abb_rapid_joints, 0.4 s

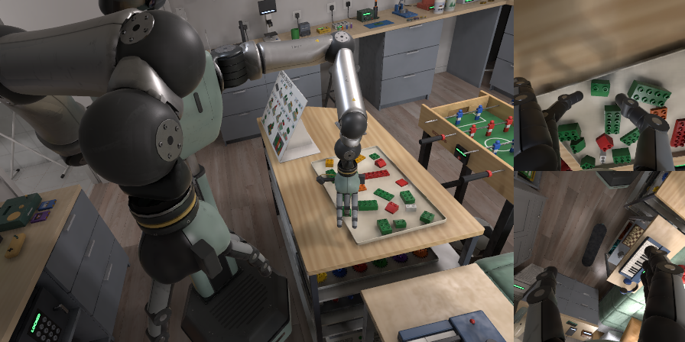R joints 136 12 -146 58 -84 59 26, 632 -263 1284, 0 0 -100, 0 100 0, 126, tips 0 -75 145, 23 74 147, 0 74 147, -23 74 147. L joints 89 60 -120 110 -61 -10 81, 428 337 847, -1 0 -100, -56 83 0, 48, tips 0 34 145, 23 -100 132, 0 -32 146, -23 -103 129. Torso joints 802. Base. Camera 870 -324 1631, -65 47 -60, 68 71 -17
T_ROB_R: MoveAbsJ [135.9,11.7,-146.1,58.1,-84.0,59.1,26.0], vmax, fine, tool0;
T_ROB_R: g_MoveTo 126.1;
T_ROB_R: Set_thumb [0.0,-75.3,145.1];
T_ROB_R: Set_index [23.0,73.6,146.7];
T_ROB_R: Set_middle [0.0,73.6,146.7];
T_ROB_R: Set_ring [-23.0,73.6,146.7];
T_ROB_L: MoveAbsJ [88.9,60.1,-119.9,110.1,-61.0,-10.3,81.5], vmax, fine, tool0;
T_ROB_L: g_MoveTo 48.3;
T_ROB_L: Set_thumb [0.0,33.7,145.2];
T_ROB_L: Set_index [23.0,-99.9,131.6];
T_ROB_L: Set_middle [0.0,-32.4,146.5];
T_ROB_L: Set_ring [-23.0,-102.8,128.8];
Set_torso [802.1];
Set_base [0.0,0.0,0.0];

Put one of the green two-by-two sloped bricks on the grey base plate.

T_ROB_R: MoveAbsJ [135.9,11.9,-145.9,58.3,-84.0,58.9,26.2], vmax, fine, tool0;
T_ROB_L: MoveAbsJ [86.9,59.1,-120.7,108.3,-58.4,-11.2,80.4], vmax, fine, tool0;
T_ROB_L: g_MoveTo 25.5;
T_ROB_L: Set_thumb [0.0,24.6,144.3];
T_ROB_L: Set_index [23.0,-103.1,128.5];
T_ROB_L: Set_middle [0.0,-22.3,145.5];
T_ROB_L: Set_ring [-23.0,-101.8,129.8];
